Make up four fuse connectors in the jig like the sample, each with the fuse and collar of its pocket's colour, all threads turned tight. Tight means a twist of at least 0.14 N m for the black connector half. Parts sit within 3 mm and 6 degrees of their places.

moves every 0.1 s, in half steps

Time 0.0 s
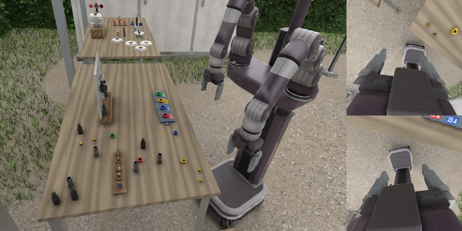C536 R562649508500600500444500583094e584531535 L578658403500600500444500583094e615555440

R501498503 L501498503
R501504503 L501504503
R502518501e498520499 L501518503e498520499
R502534501e500536500 L502532501e500536500
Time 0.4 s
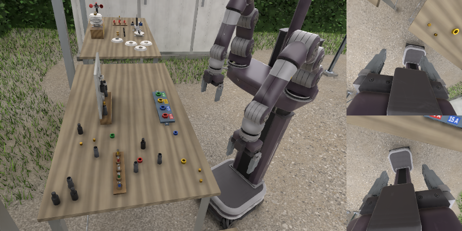C536 R562652508500600500444500583094e584533535 L578662403500600501444500583094e614556439

R501540503e501542503 L502538501e502544501
R501534503e501536503 L502532501e502538501
R502518501e502522501 L501518503e500524500
hold
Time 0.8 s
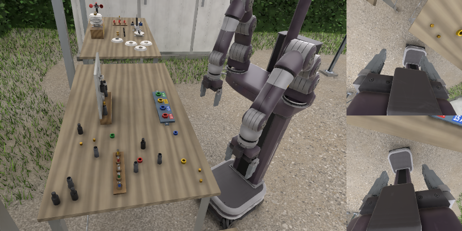C536 R562658508500600500444500583094e584540535 L578667403500600501444500583094e615564440

hold
R501500503
hold
hold
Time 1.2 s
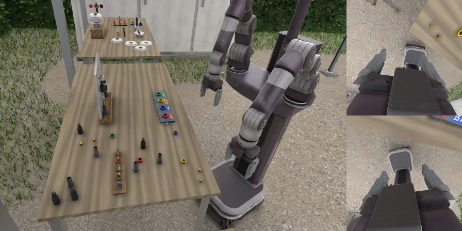C536 R562658508500600500444500583094e584540535 L578667403500600501444500583094e615564440

B503502500
B510507500
B520514500
B530520500
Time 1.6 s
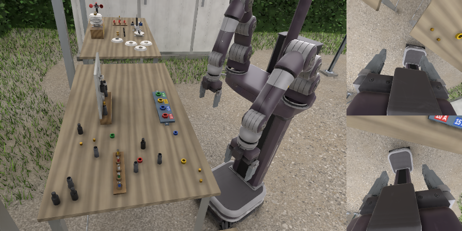C536 R560658503500600499444501583094e582540530 L576667397500600500444500583094e613564435

B539526501
B546531501
B550534500
B553536500
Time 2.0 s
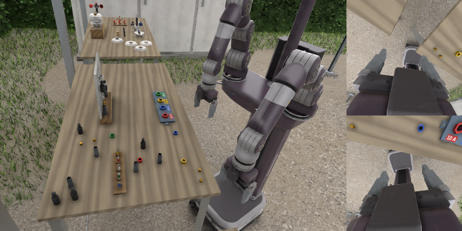C536 R551658479500600500444500583094e574540509 L566668373500600501444500583094e604564414

B554536501
B553535501
B549533501
B544530500
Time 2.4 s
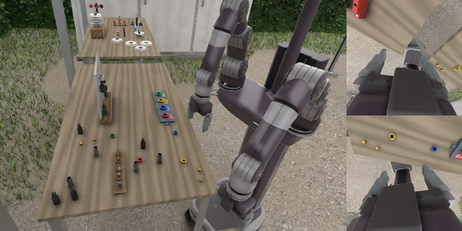C536 R541658453500600500443500582094e564540484 L557668348500600501444500583094e595564388

B537525500
B529519500
B519513500
B508506500
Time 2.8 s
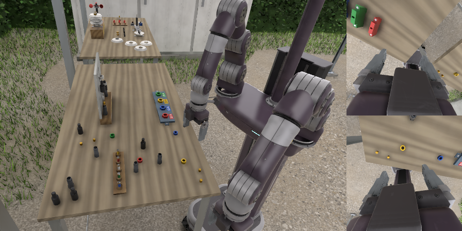C536 R536658441500600500443500582094e558540470 L552668336500600501444500583094e589563374

hold
hold
hold
hold
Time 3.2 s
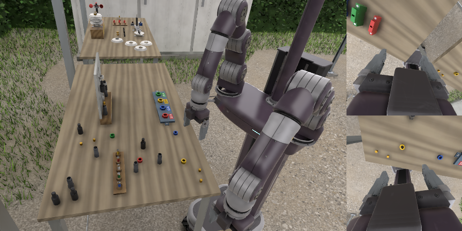C536 R537658442500600500443500582094e558540469 L553667337500600500444500583094e589564374

hold
hold
R502498504
hold
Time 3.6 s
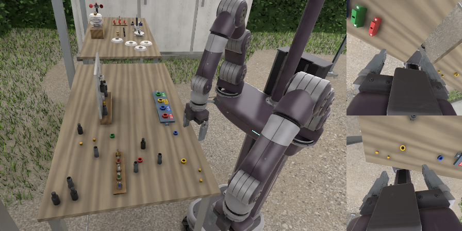C536 R536658441500600500443500582094e558540469 L552667336500600501444500583094e589564373

hold
R487504499500500500460
R471510495500500500460
R456520493500500500460
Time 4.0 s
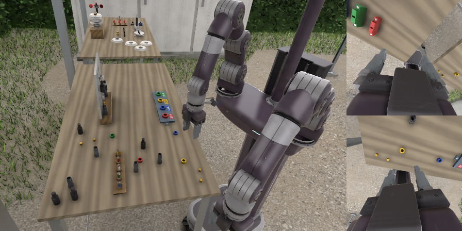C536 R532660441500600500443500582043e556542468 L552667336500600501444500583094e589564373

R444530493
R435540493
R428546489
R425548489
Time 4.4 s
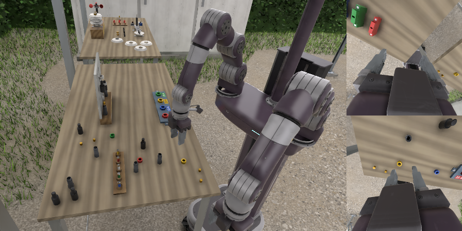C536 R517669438501600500443500582042e544550463 L552667336500600501444500583094e589564373

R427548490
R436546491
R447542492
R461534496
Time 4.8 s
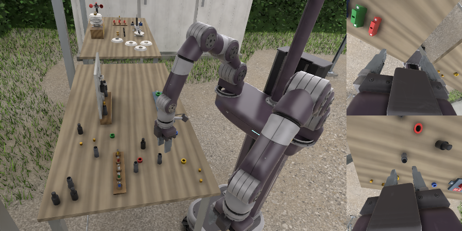C536 R504678436501600500443500582042e533561459 L552667336500600501444500583094e589564373

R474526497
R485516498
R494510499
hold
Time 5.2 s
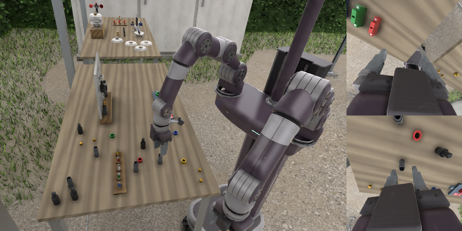C536 R501682435500600500443500582042e530565458 L552667336500600501444500583094e589564374

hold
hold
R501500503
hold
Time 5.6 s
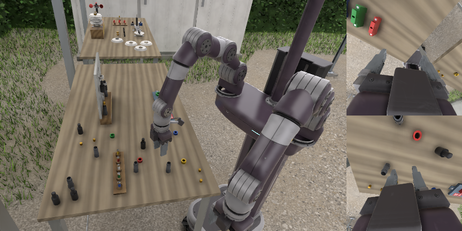C536 R501682435500600500443500582042e530565458 L552667336500600501444500583094e589564373

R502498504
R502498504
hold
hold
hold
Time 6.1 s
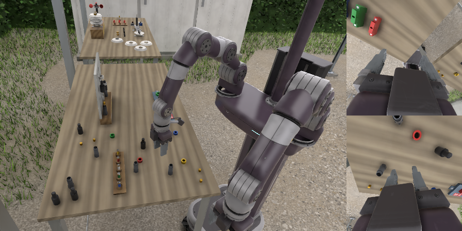C536 R501682436500600500443500582042e530565458 L552667336500600501444500583094e589564373

R509496492
R519494479501500498500
R528492463
R536492454
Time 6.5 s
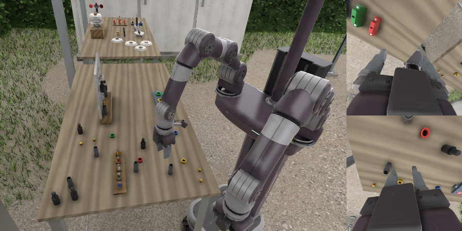C536 R506681430501600501443500582042e532565455 L552667336500600501444500583094e589564373

R537492452
R536494454
R528498463
R520504477
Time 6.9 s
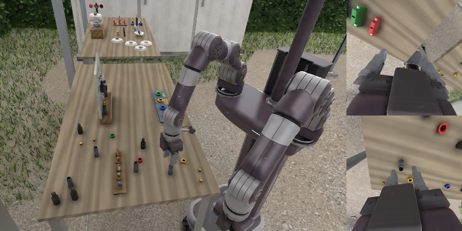C536 R513681421500600501443500582042e538565449 L552667336500600501444500583094e589564374

R511506488
R506504494
R503502499
hold
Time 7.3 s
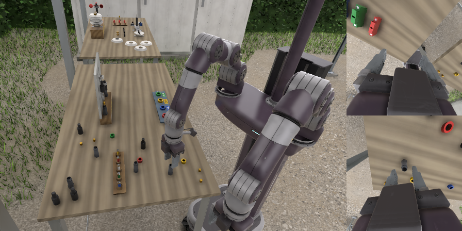C536 R514682419501600500443500582042e538566448 L552667336500600501444500583094e589564373

hold
hold
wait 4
R501518503
R499538502 L501498505500500500460
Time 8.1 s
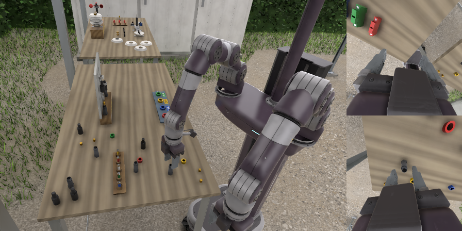C536 R514685419501600501443500582042e538568447 L552667336500600501444500583094e589564373

R499550502 L501502519498500499460
R501550503 L498506536498500499460
R502534504 L498510559500500500479
R501512503499500502460 L497514577
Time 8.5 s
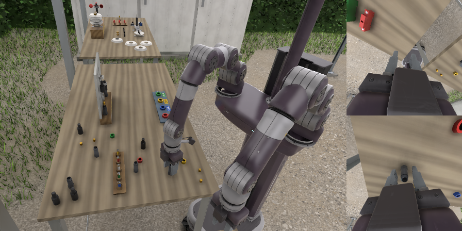C536 R513694419501600501443500582042e535575445 L552669345501600500444500583034e588562377

R501500503499500502460 L496516590
R502498501499500502470 L494518598
L495520601
R501496503 L497522602
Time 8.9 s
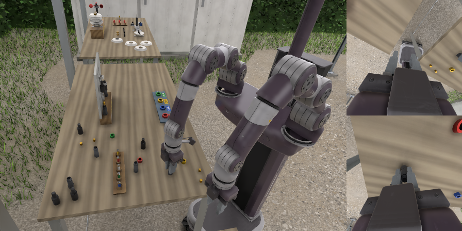C536 R513694419500600500443500582018e535575444 L551674366501600499444501583034e584559386

R501480503 L497520602
R502460501 L494520603
R502438501 L496520604502500501500
R501420503501500498500 L497520602
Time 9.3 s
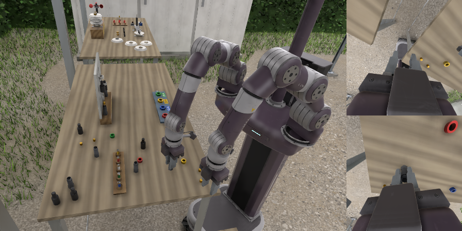C536 R513681419500600500443500582018e539566448 L549679390501600499444501583034e578559401

R499406506 L497520602
R500404516 L494520603
R498422547 L494522603
R498450580 L495522601
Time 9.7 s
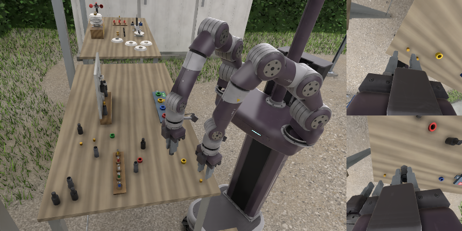C536 R513666426500600500443500582018e542556456 L548683409501600499444501583034e575561411

R496478599 L495522592
R495498605 L496522579
R494510607 L497520558
R495514605 L498516540
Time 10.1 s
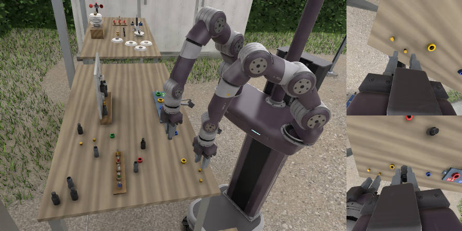C536 R511667451501600500443501582018e540549470 L547688425501600499444501583034e571565424

R496516606 L499512522501500503500
R496516606 L500510512
R496516606
R496516606
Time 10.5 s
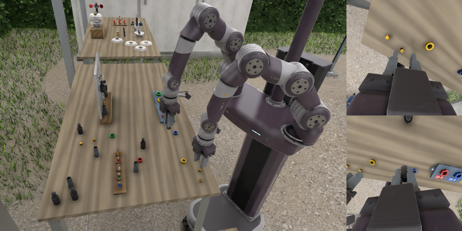C536 R510670471501600500443501582018e537549479 L547690426500600499444500583034e571566425

R496514606 L503500499
R495514605502500501500
R497516605
R497516605
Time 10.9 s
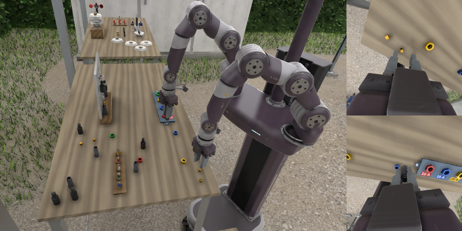C536 R508674493500600499443501582018e532550493 L547690426500600499444500583034e571567425

R496518606
R496520604
R497526593
R497530577 L503498499
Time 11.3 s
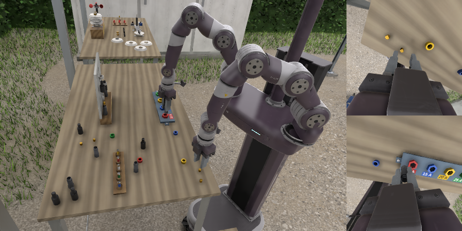C536 R506679514500600500443500583018e529555508 L547690426500600499444500583034e571567425

R499530555
R502526533
R502520517500500500500
R503512506
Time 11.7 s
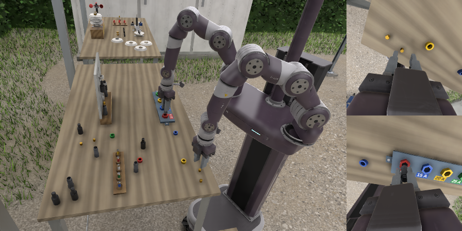C536 R506684520501600500443500583018e525560514 L547690426500600499444500583034e571566425

R502506501
hold
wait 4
R504498498 L504496500
L505496499
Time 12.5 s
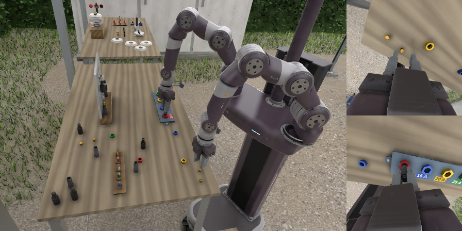C536 R506685520501600500444500583018e525561514 L547690426500600499444500583034e571566425

R504498498
hold
hold
hold
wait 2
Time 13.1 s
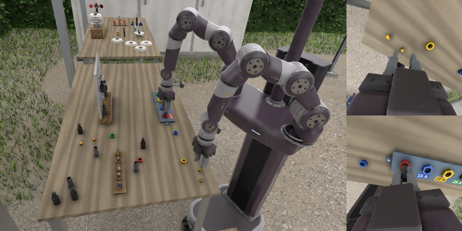C536 R506685520501600500443500583018e525561514 L548690426500600499444500583034e571566425

R503498499500512500500 L505516496
R502500501502524501500 L507534492
R502502501502528501500 L504542493
R502504501500528500500 L502540497
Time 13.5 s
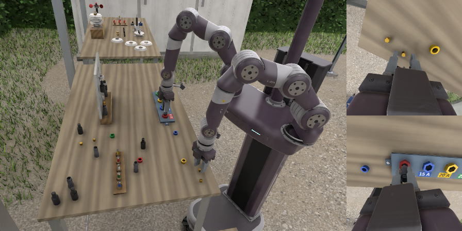C536 R506685520500600501458500591018e525561514 L548697425500600499444500583034e568571424

R502504501500528500500 L503526499
R502504501500526500500 L504510500500500500466
R503508499500516500500
R503516499
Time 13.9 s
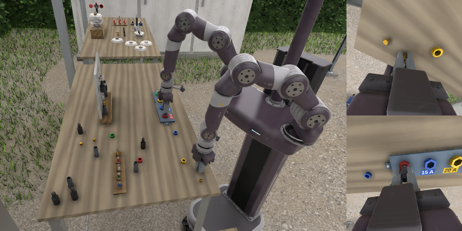C536 R506688520501600500472500596018e524563515 L548700425500600499444501583011e566574424

R501520498
R503520499
R503512499
hold
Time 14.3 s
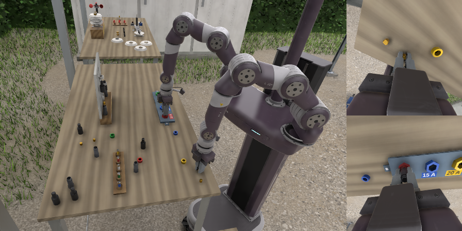C536 R506691520501600500472500596018e521566515 L548700425500600499444501583010e566574424

hold
R503500499499500502517 L505482499
L508460493502500501500
L518440485
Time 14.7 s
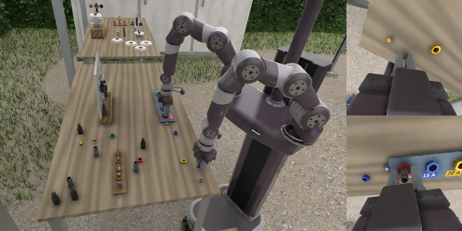C536 R506691520500600500472500596035e521566516 L549694424499600500444499583010e568571423

R503494499 L529428478501500498500
R503478499 L534428473
R503458499 L534436473
R502436497 L528452479
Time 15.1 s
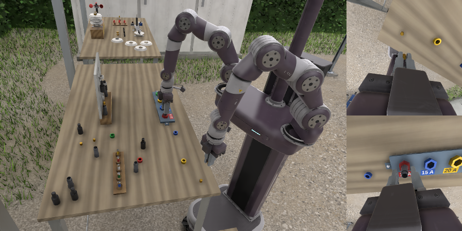C536 R506685520500600500472500596035e524563515 L555680419500600501444499583010e578557419

R499422490500500500507 L520468486
R490426464 L512484491
R481440433
R475466412 L502500497
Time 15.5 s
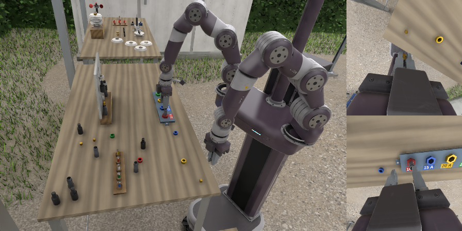C536 R503671511500600500472500596042e531551507 L557677418500600500444500583010e581554418

R471488398
R470500395
R470506395
R472508396
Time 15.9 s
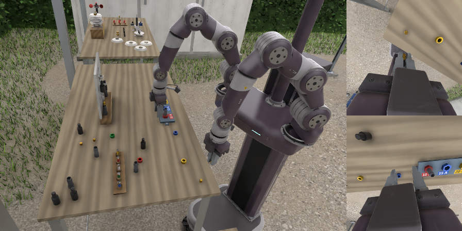C536 R496672489500600501472499596042e529553493 L557677417501600500444500583010e581554418

R470508395
R471510393499500502500
R471510393
R470510395
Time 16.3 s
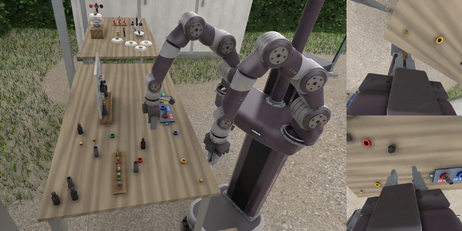C536 R489674466500600501472499596042e526558480 L557677417500600500444500583010e581554418

R470510395
R470510395
R470510395
R470510395
